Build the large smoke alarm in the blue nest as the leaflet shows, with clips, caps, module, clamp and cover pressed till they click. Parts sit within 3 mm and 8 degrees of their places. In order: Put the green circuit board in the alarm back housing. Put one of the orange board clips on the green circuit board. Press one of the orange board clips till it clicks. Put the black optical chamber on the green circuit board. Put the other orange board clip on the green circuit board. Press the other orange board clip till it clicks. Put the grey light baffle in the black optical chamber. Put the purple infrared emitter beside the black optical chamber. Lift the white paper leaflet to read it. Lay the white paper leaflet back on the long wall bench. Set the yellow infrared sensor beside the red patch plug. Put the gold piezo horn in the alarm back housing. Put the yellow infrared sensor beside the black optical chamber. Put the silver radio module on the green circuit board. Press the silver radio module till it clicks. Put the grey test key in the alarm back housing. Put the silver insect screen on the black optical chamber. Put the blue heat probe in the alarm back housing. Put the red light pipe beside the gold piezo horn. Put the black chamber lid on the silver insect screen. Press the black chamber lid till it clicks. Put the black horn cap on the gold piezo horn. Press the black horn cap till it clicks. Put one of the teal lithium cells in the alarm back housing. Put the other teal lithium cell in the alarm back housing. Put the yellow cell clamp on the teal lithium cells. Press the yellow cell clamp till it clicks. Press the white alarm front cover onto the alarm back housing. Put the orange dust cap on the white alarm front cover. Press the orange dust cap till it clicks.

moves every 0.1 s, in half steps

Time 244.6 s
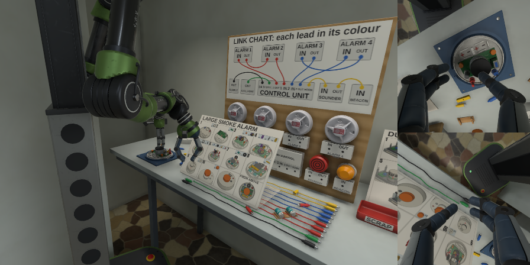C515 R488584452498600496400498505021t500480645i512518647m488518646e450514373 L447594527501600497471503596052t500536646i512466647m488466646e371513498

L511502560501480503500t500497500i500503500m500503500
L515504593501468505500t500493498i500506499m500506499
L513506615503460507500t500501500i500500499m500500501
L503512635506456506500i500499500m500499500
L492518646506452506500t500503501
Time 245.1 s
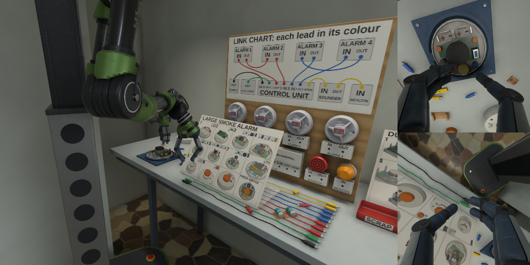C515 R488584451498600496400498505021t500480645i512518647m488518646e450514373 L449595547498600497450501586044t500531645i512470646m488470647e387517492

L479522653506454506500
L470524655506456506500
L464522653507462504500
L463522652506466501500
L463520652504472500500
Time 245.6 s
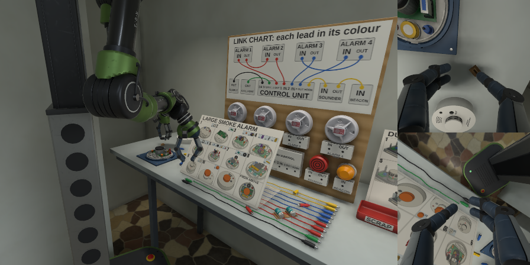C515 R489584452498600496400498505021t500480645i512518647m488518646e450514373 L443600580496600499425498566047t500533645i512469646m488468646e408521504

L465518652503478499500
L466516647504482498500
L469514638504486498500
L474512622502490497500
L479510602502494497500
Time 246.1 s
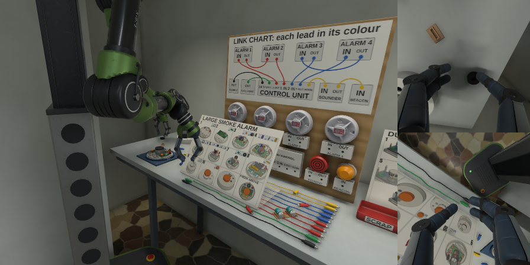C515 R489584452498600496400498505021t500480645i512518647m488518646e450514373 L436605612498600500417499555047t500533645i512469646m488468646e419517529

L485506563
L491500530
L497498505
hold
hold
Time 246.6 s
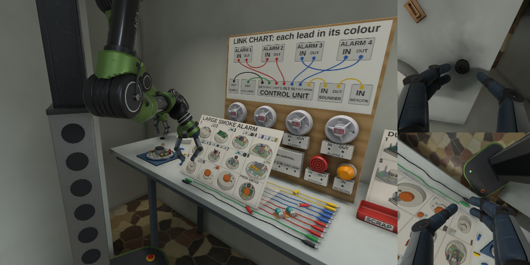C515 R488584452498600496400498505021t500480645i512518647m488518646e450514373 L434606620499600500416499554047t500533645i512469646m488468646e421514537

hold
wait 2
L501498498
hold
hold
L499498497
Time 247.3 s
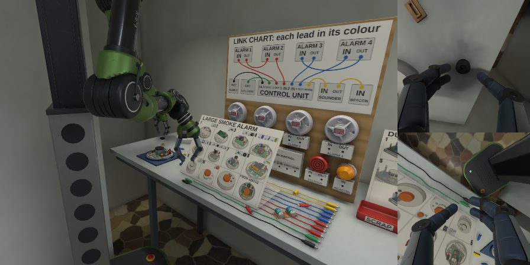C515 R488584452498600496400498505021t500480645i512518647m488518646e450514373 L434606620499600500416499554047t500533645i512469646m488468646e421514537

hold
hold
L499510497t500498500i500501500m500502500
L498522499t500491498i500507499m500507499
L498532499t500497500i500502500m500502500
L498534499t500489497i500509498m500508498
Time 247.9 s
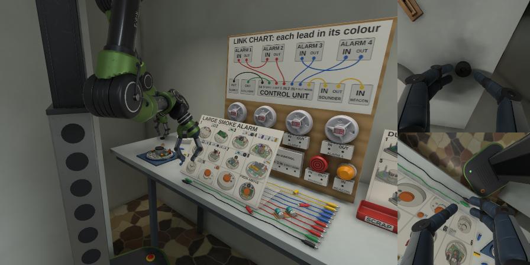C515 R489584452498600496400498505021t500480645i512518647m488518646e450514373 L434610620499600500416499554038t500527645i512472646m488472646e422513539

L498530499501500498500t500502501i500499501m500499501
L499526497t500503501
Lm500497501
L499506497
Li500499500
